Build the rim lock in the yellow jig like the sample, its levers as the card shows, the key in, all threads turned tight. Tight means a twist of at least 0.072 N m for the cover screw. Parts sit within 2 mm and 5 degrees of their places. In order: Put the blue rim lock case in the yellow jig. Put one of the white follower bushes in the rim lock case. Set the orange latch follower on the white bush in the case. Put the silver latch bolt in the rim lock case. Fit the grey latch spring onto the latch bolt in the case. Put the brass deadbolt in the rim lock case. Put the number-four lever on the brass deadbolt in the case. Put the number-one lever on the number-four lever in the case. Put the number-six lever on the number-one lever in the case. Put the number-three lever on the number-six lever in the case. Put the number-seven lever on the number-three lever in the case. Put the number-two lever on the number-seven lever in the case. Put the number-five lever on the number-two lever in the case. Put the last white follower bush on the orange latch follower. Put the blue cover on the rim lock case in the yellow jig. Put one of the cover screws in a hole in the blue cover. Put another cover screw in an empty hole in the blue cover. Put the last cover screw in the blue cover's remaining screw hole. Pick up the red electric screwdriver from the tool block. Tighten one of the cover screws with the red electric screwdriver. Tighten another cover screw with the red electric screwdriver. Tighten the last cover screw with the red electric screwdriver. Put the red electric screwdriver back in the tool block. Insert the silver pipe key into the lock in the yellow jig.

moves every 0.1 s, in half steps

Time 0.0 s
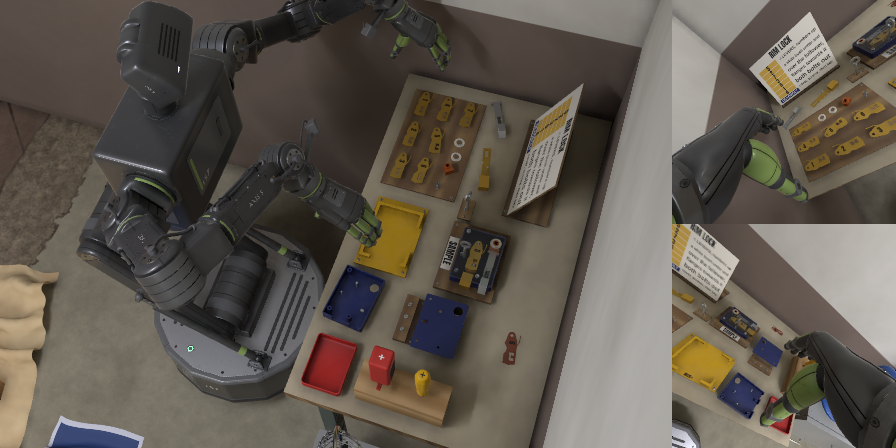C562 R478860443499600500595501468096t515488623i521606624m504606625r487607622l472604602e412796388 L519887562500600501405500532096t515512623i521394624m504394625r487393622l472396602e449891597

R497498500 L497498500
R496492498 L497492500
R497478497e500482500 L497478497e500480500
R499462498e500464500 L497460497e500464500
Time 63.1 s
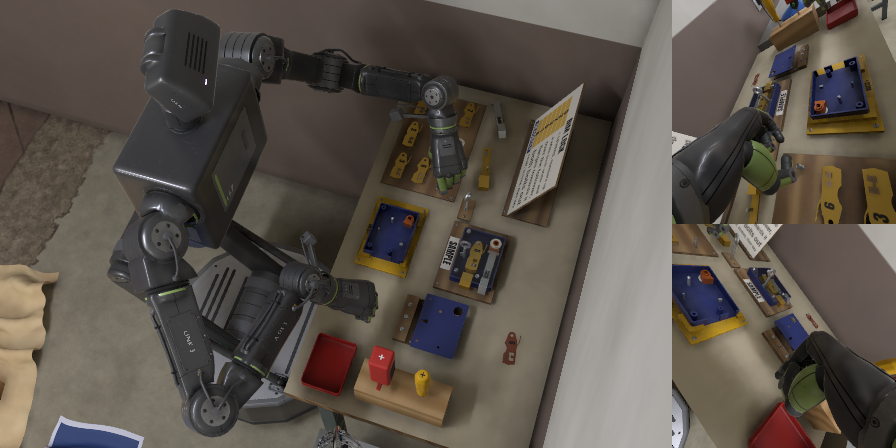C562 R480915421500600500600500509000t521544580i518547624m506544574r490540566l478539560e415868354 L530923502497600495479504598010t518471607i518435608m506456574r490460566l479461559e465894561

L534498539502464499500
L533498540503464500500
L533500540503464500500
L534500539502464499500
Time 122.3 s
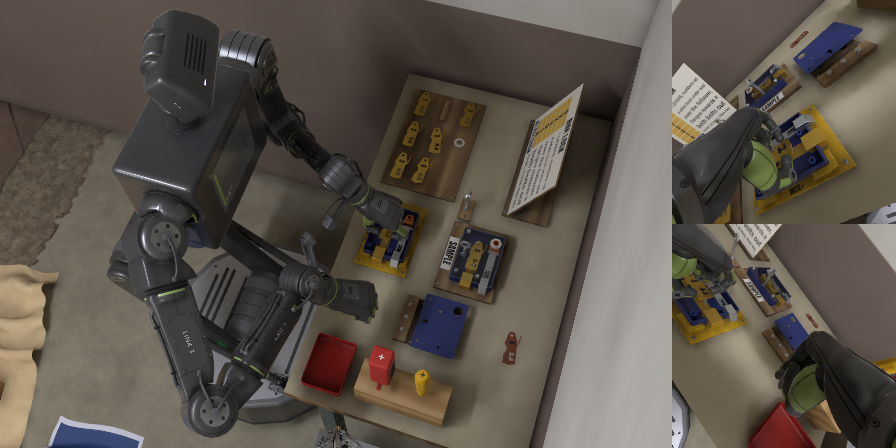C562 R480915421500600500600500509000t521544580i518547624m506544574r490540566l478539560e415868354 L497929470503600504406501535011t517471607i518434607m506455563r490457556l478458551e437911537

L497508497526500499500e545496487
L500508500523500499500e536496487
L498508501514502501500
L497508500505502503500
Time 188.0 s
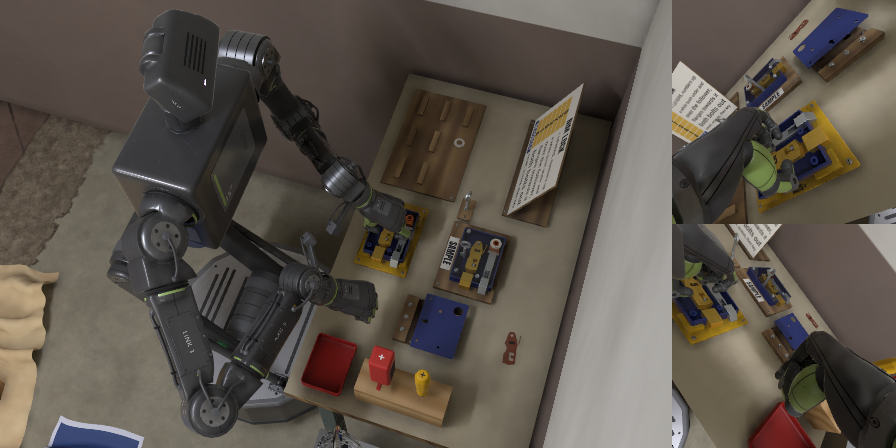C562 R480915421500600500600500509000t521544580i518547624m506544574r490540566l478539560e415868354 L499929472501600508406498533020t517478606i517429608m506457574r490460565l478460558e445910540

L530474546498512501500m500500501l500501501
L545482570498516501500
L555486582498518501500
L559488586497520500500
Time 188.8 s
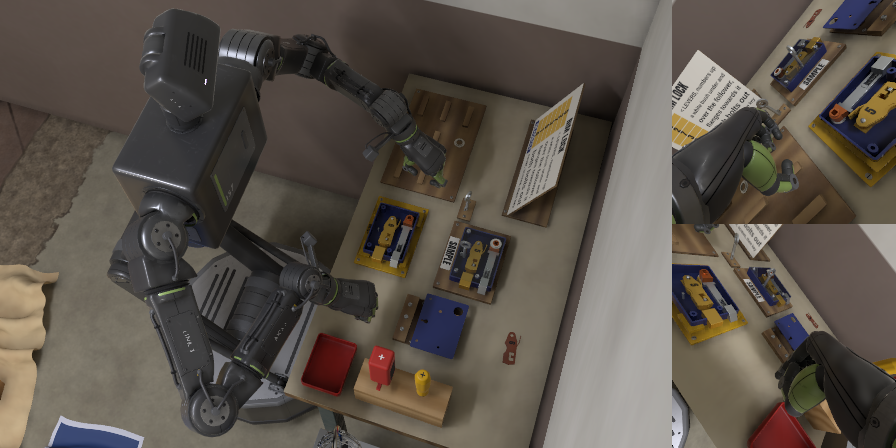C562 R480915421500600500600500509000t521544580i518547624m506544574r490540566l478539560e415868354 L522925506501600505419497558020t517478606i517429608m506457574r490460566l478461559e453893572

L557506583497520500500
L558508585497518500500
L558512585497518500500
L554514580497518500500
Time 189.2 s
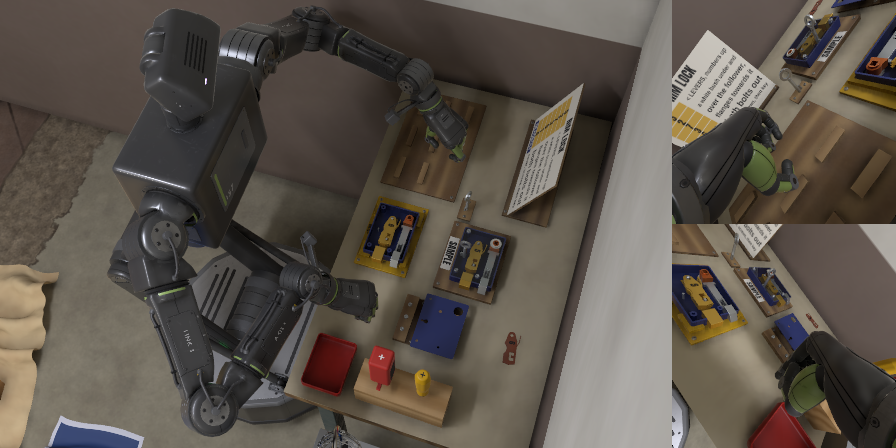C562 R480915421500600500600500509000t521544580i518547624m506544574r490540566l478539560e415868354 L535927525501600503428499570020t517478606i517429608m506457574r490460566l478461559e455881583

L548514570498518501500
L537514555498514501500
L527512540500510500500
L515506524500506500500
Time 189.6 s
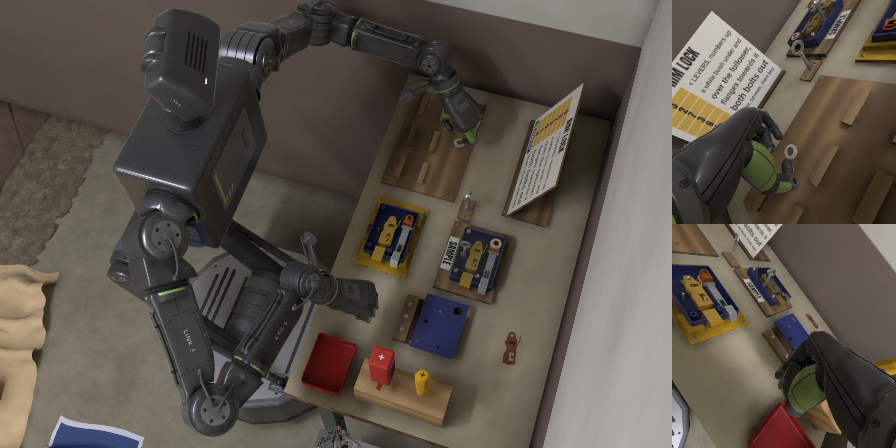C562 R480915421500600500600500509000t521544580i518547624m506544574r490540566l478539560e415868354 L543930537500600502435499576020t517478606i517429608m506457574r490460566l478461559e459878584

L504500507
hold
hold
hold
hold
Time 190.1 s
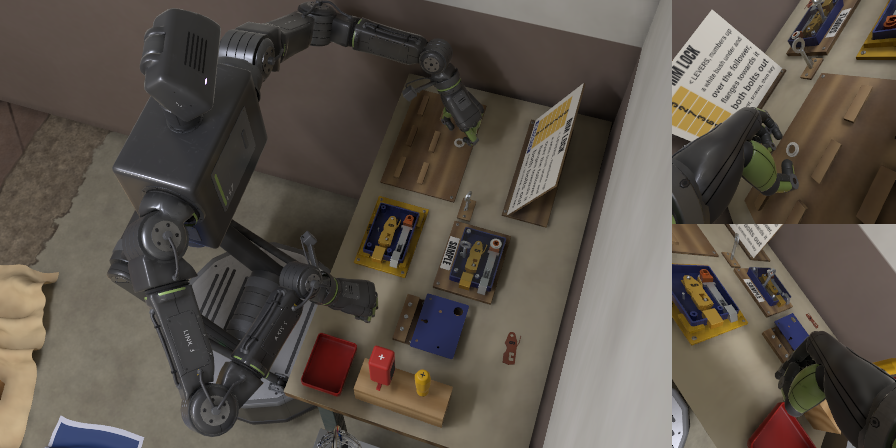C562 R480915421500600500600500509000t521544580i518547624m506544574r490540566l478539560e415868354 L544931537500600502435499576020t517478606i517429608m506457574r490460566l478461559e460878583

L496498495
hold
hold
hold
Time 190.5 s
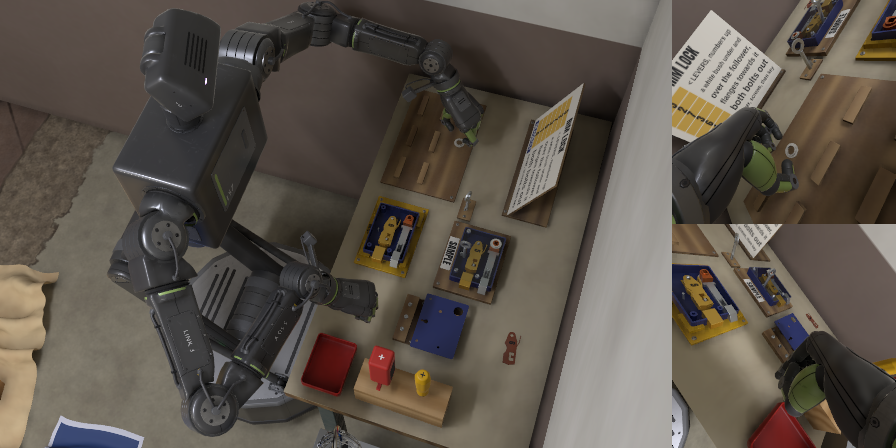C562 R480915421500600500600500509000t521544580i518547624m506544574r490540566l478539560e415868354 L543931537500600502435499576020t517478606i517429608m506457574r490460566l478461559e460878583

L502510496t500498500i500502500
L506524492t501495499i501505499m500500498r500499498l501500499
L505524493t500498500i500502500m500500499r500499500l501500500
L502518496t501495499i501504499m500500498r500499498l500500499
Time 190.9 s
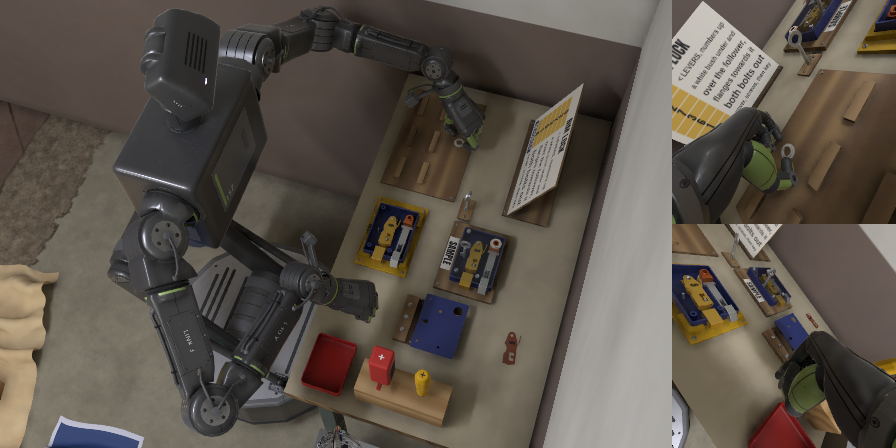C562 R480915421500600500600500509000t521544580i518547624m506544574r490540566l478539560e415868354 L545935536500600502435499576015t517474606i517432607m506457573r490459565l479461559e461880581

L499516498t500501501i500498501m500500501r500500501l500500501
L497514500
L497506500
L497504500t500502500
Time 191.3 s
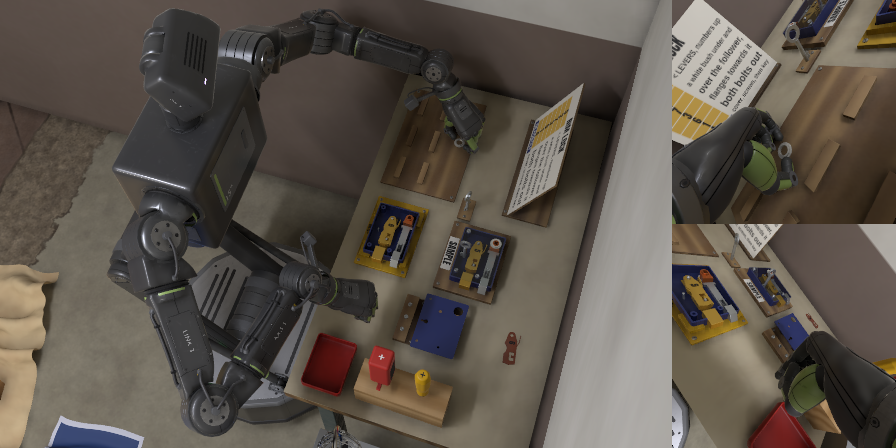C562 R480915421500600500600500509000t521544580i518547624m506544574r490540566l478539560e415868354 L545937536500600502435499576015t517475606i518432607m506457574r491460566l479461559e461881580

Li499497501
hold
Lt501495501i500503502
L497502500t500491501
Li500504501
L496502501t500498500i500504501
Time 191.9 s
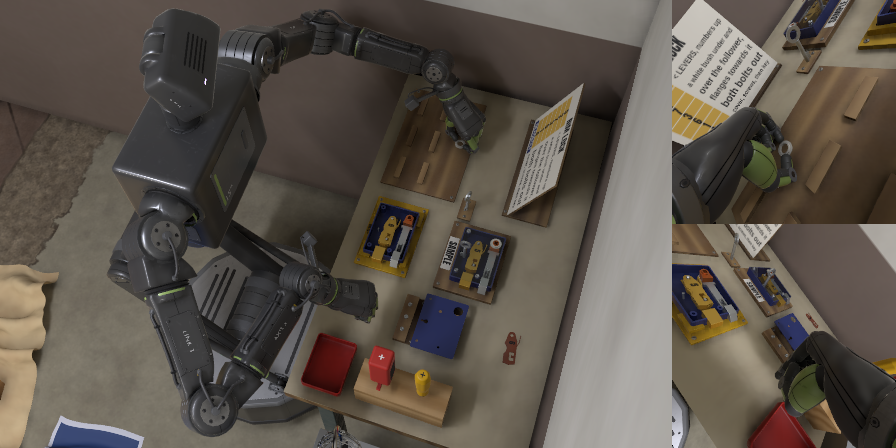C562 R480915421500600500600500509000t521544580i518547624m506544574r490540566l478539560e415868354 L545937535500600502435499576009t517470607i518435608m506457574r490460566l479461559e461881580

L496502501t500503499i500501500
L496502501t501501498i501504498m500500498r500500498l500500498
Lt500499498m500500497r500500497
Lt500497499i500504499m500500497l501500497
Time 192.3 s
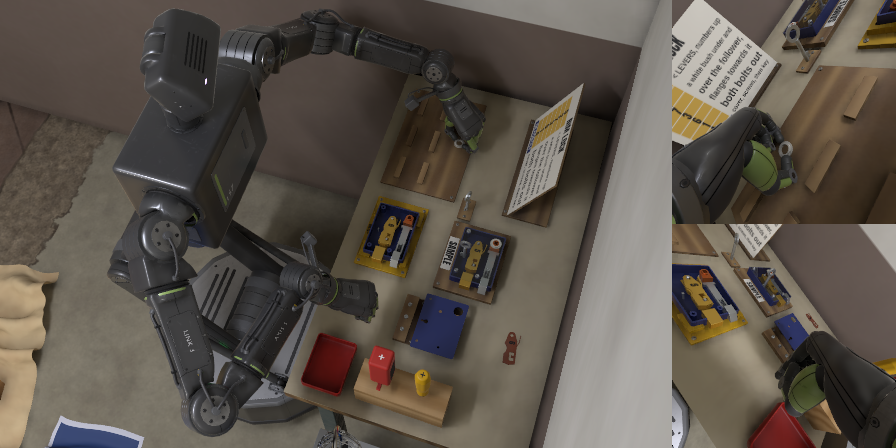C562 R480915421500600500600500509000t521544580i518547624m506544574r490540566l478539560e415868354 L545937536500600502435499576010t518471606i518436607m506457572r491460564l479461558e461881580

Lm500500497r499500497
Lm500500497r499500497l501499498
L497500500m500500497l500500498
L497498500m500500497r500500497l500500498
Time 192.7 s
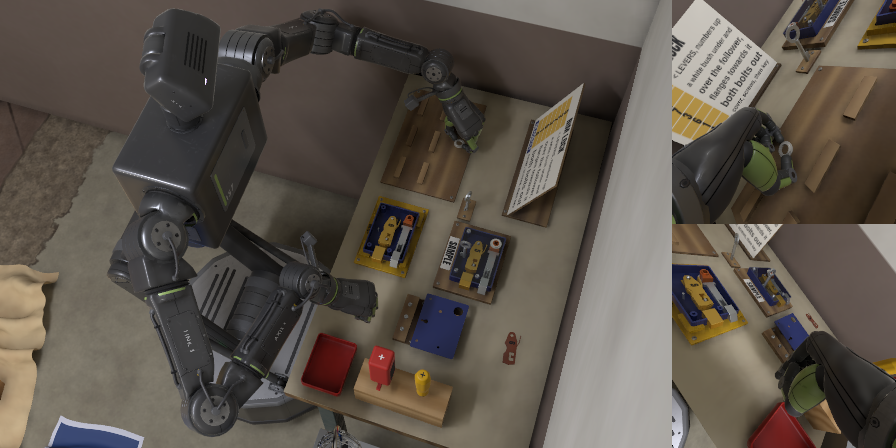C562 R480915421500600500600500509000t521544580i518547624m506544574r490540566l478539560e415868354 L545937536500600502435499576010t517471607i518436607m506457569r490460561l479460555e461881580

L497488500
L496478498500502500500m500500497r500499498l500499498
L491472489
L483472478500504500500
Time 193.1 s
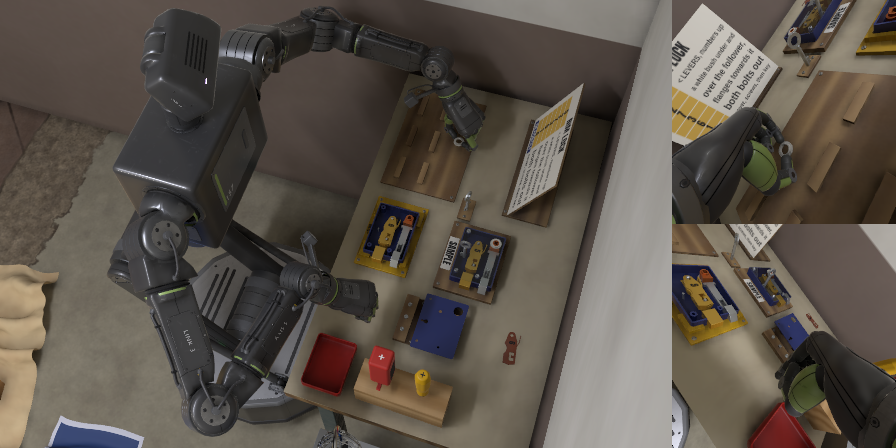C562 R480915421500600500600500509000t521544580i518547624m506544574r490540566l478539560e415868354 L544934535500600502436499577010t517471607i518436608m506456565r490459559l478460553e461880581

L472468458500510500500m500499499r500499499l500499499
L460466439500512500500
L450468424500514500500
L446472417500516500500
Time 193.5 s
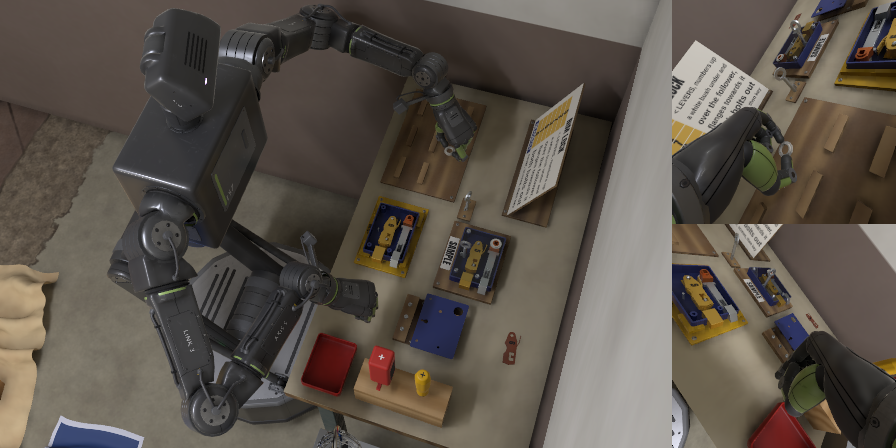C562 R480915421500600500600500509000t521544580i518547624m506544574r490540566l478539560e415868354 L536928522500600502443499582010t517471607i518436608m506456564r490458558l478459552e460879582

L443476414498516501500
L443482414498516501500
L443488414500516500500
L443494414500516500500
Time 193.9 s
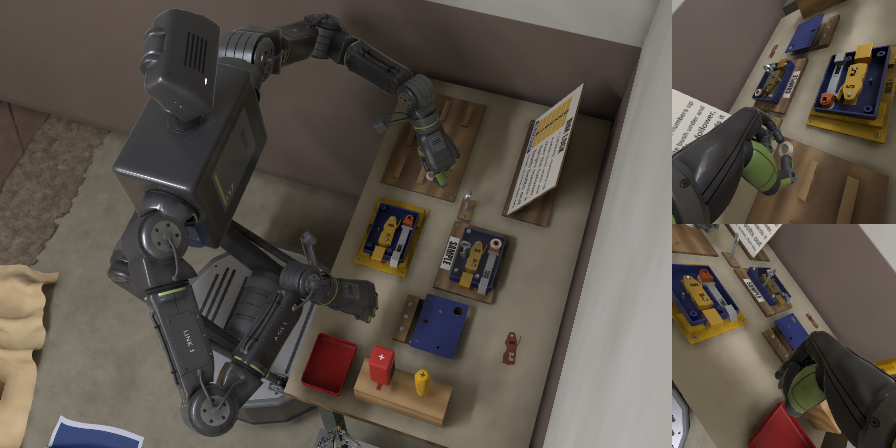C562 R480915421500600500600500509000t521544580i518547624m506544574r490540566l478539560e415868354 L524924503500600502453498588010t517471607i518436608m506456564r490458558l478459552e462883577

L446500417500516500500
L449506420500516500500
L456510435498514501500
L465514451497510500500
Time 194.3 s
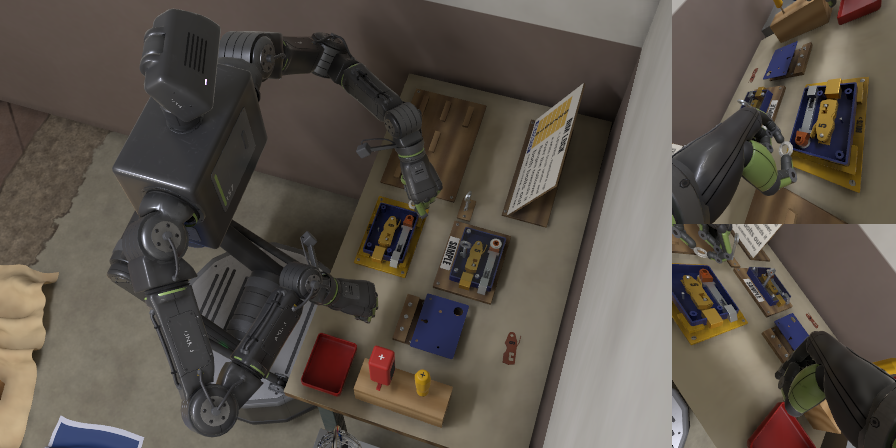C562 R480915421500600500600500509000t521544580i518547624m506544574r490540566l478539560e415868354 L515925487500600502463498593010t517471607i518436608m506456564r490458558l478459552e464890568

L478518472
L489520488500502500500
L496514498
hold
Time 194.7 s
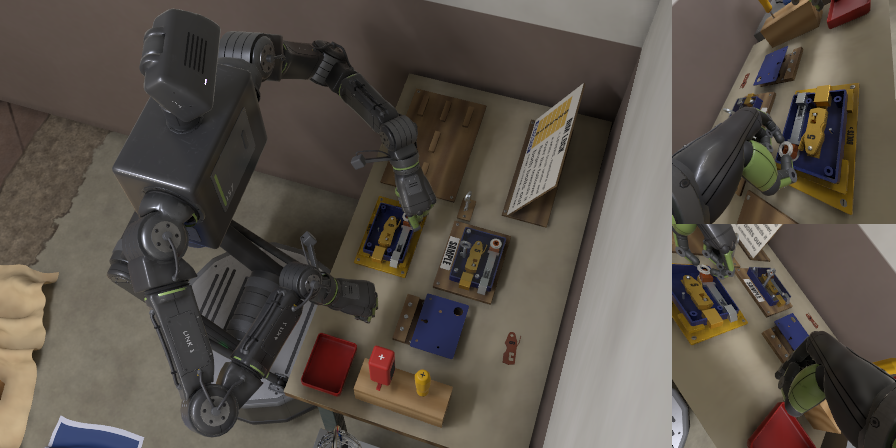C562 R480915421500600500600500509000t521544580i518547624m506544574r490540566l478539560e415868354 L511930482500600502466498594010t517471607i518436608m506456564r490458558l478459552e463892566

hold
hold
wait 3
L500498503
hold
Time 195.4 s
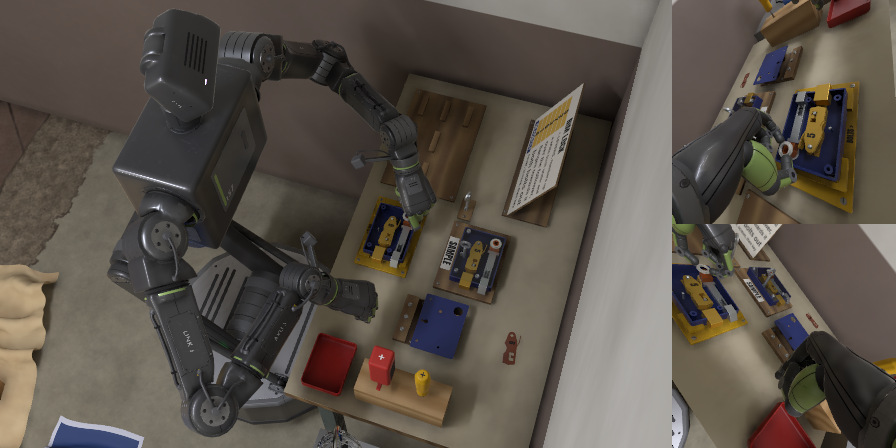C562 R480915421500600500600500509000t521544580i518547624m506544574r490540566l478539560e415868354 L511930482500600502466498594010t517471607i518436608m506456564r490458558l478459552e463892566

hold
hold
L500504500
L502508499499498498500
L499506498
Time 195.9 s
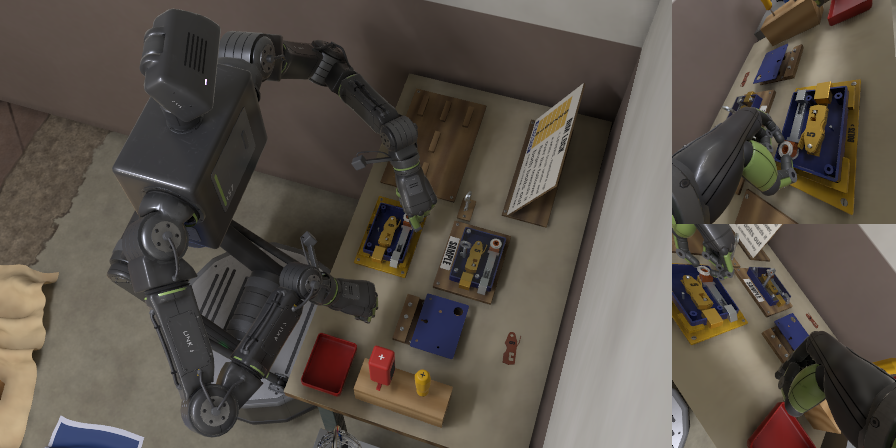C562 R480915421500600500600500509000t521544580i518547624m506544574r490540566l478539560e415868354 L512931482501600501466499594010t517471607i518436608m506456564r490458558l478459552e463892566

hold
hold
Ri499502501 L500498500
Rt500500507i499510503m500500504
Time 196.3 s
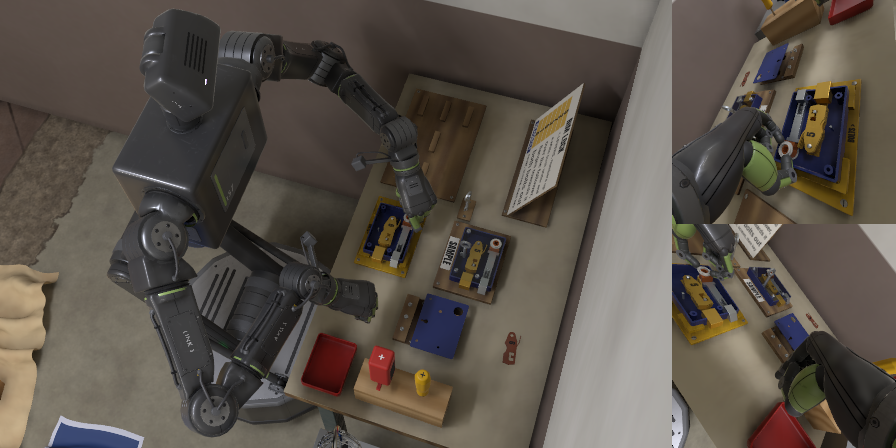C562 R480915421500600500600500509000t521544581i517548625m506544574r490540566l478539560e415868354 L512931482501600501465499594010t517471607i518436608m506456564r490458558l478459552e463892566

Rt498492529i498528505m499505523r500499513l500498505
Rt495468543i500546502m498528544r499507537l500501527
Rt495450535i503545498m498551544r497544554l497525546
Rt496452515i503527497m499551527r497561542l493560539
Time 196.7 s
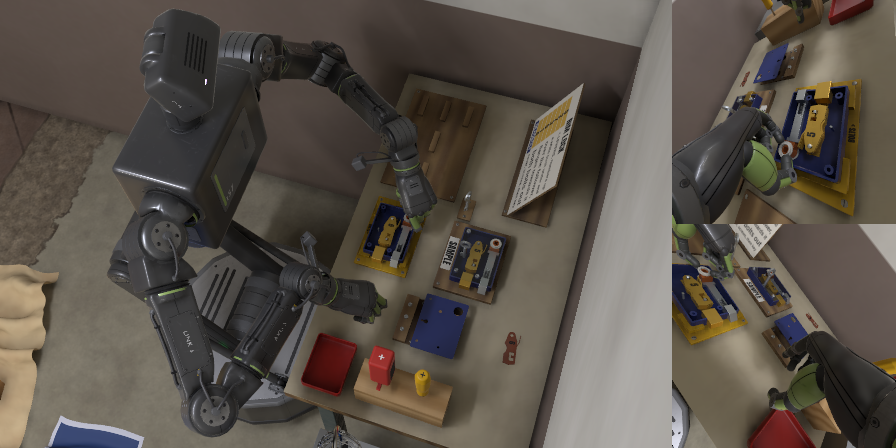C562 R480915421500600500600500509045t517518623i517590628m504567618r489548605l478539587e415868354 L512931482501600501465499594010t517471607i518436608m506456564r490458558l478459552e463892566

Ri504516496m500534507r499553518l494560517
Rt499487497m500518500l497542496
Rm500509500r500514498l501513495
Rl500507496
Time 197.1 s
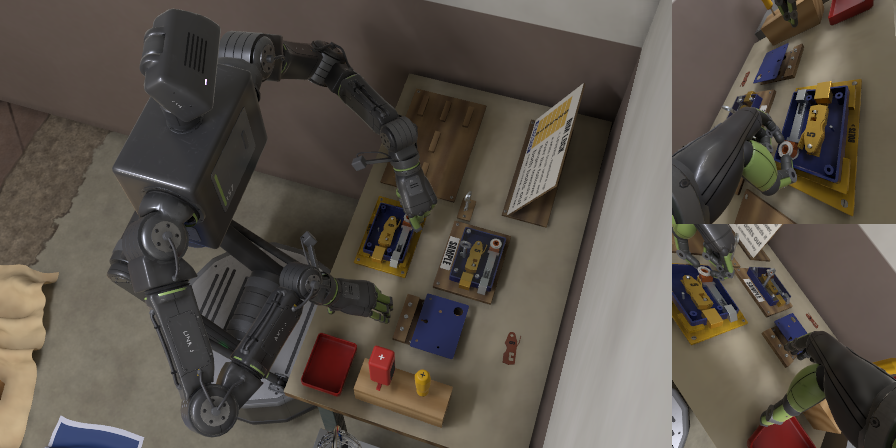C562 R480915421500600500600500509096t515488623i521604625m504604625r488601623l472600605e415868354 L512931482501600501465499594010t517471607i518436608m506456564r490458558l478459552e463892566

Rm500502500l500504498
hold
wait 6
Lt500498499i501503499
Lt500499500i500501500
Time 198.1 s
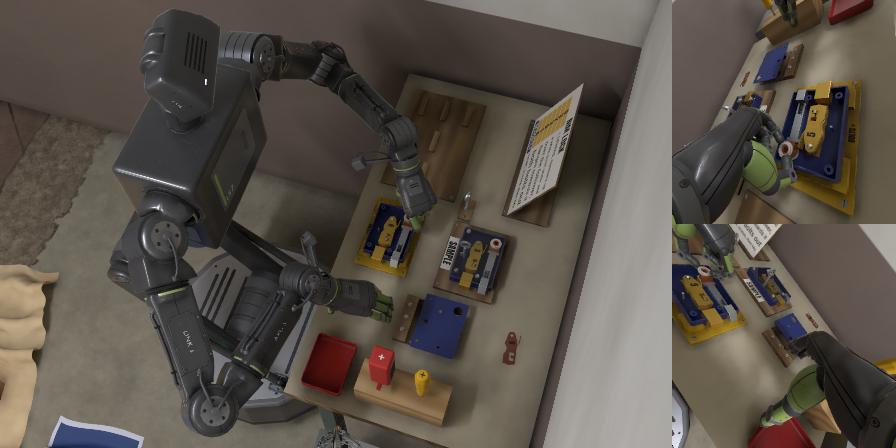C562 R480915421500600500600500509096t515487623i521604625m504606625r487607622l472604602e415868354 L512931482501600501465499594010t517471607i518436608m506456564r490458558l478459552e463892566

Lt500502500i500498500
Lt499504500i499496500
Lt500504500
Lm500501505r500501504l500500502
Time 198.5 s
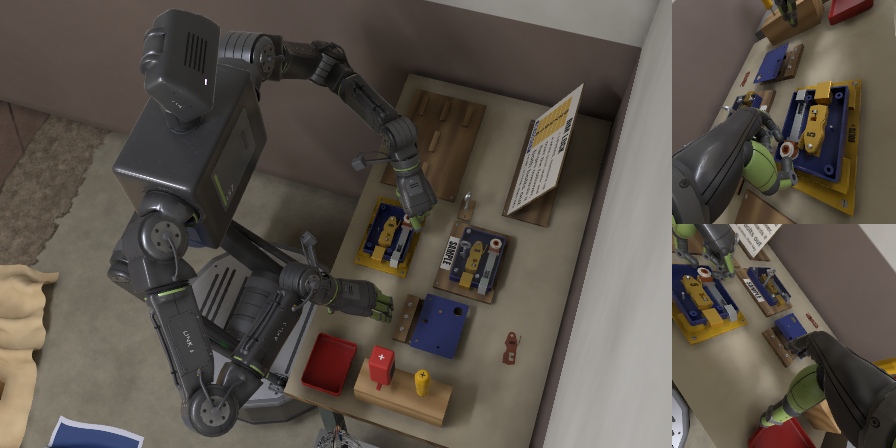C562 R480915421500600500600500509096t515487623i521604625m504606625r487607622l472604602e415868354 L512931482501600501465499594015t517474607i517433608m506456564r490458558l478459552e463892566

R504496499500502500500 L497494500i500499500m500500506l501502505
R523490499502506499500 L498478501i500499500m500500506
R544488496502512499500 L501462504502496499500m500500505r500500502l500500503e506498498
R567492492503518500500 L506452510502486499500m500501504r500500502l500500502
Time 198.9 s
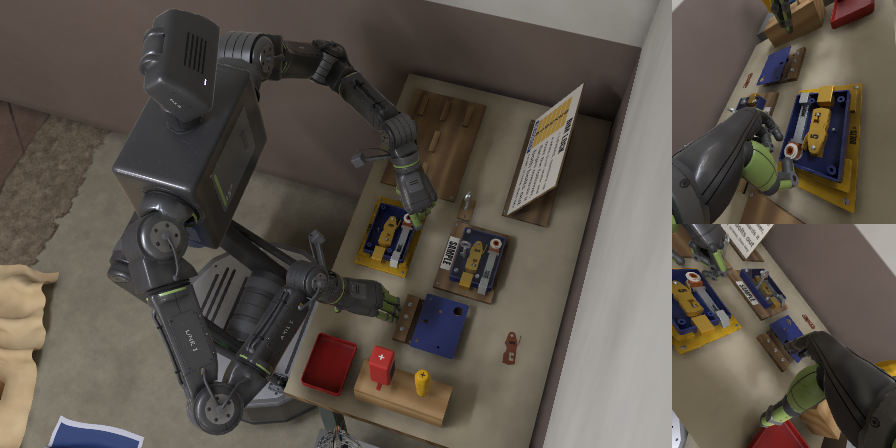C562 R486914421500600501600500504096t515487623i521604625m504606625r487607622l472604602e418869356 L512927482501600502464499593016t517475607i517432608m506456571r490459562l479461557e463892566

R580498491504522499500 L512446516500474500500r500500502l500500502
R587506490504524499500 L516442521500468500500r500500502
R587516490503526500500 L517442522500468500500r500500502
R584526490503526497500e551512540 L520442525500468500500r500500502l501500501
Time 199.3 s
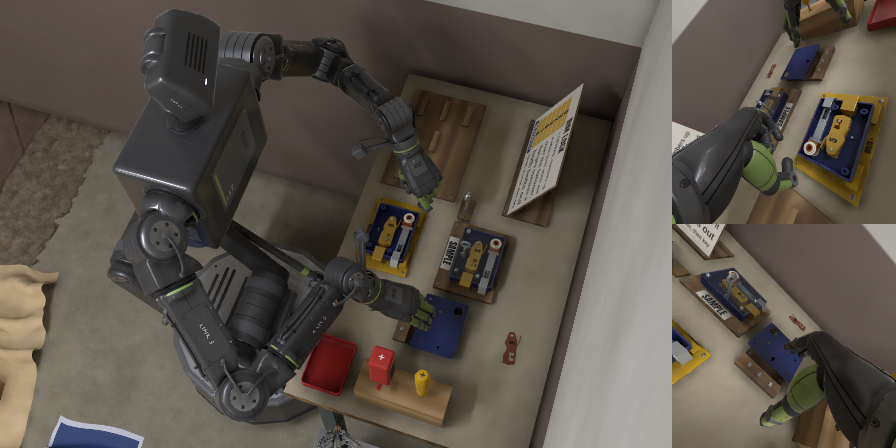C562 R505916419500600504599501486096t515487623i521604625m504606625r487607622l472604602e429872363 L515915487501600502445499583016t517475607i517431608m506457574r490459564l478461559e465890567

R580532491503524497500 L521444530500466500500
R567534492503520497500 L522448531500466500500
R553532494502516496500 L525452534502468499500
R537528494500514497500 L527456537502468499500
